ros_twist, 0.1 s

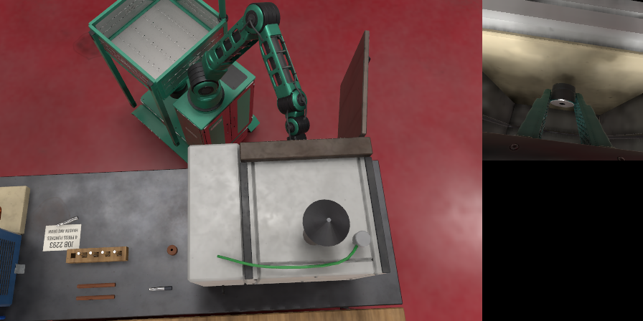R 916 -206 149, 54 -55 -64, 71 70 0, 40. Camera 1035 -628 1632, -23 24 -94, 74 68 -1

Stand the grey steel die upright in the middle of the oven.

twist: {linear: {x: 0.120, y: -0.110, z: -0.028}, angular: {x: 0.00, y: 0.00, z: 0.00}}
gripper: {position: 0.000}
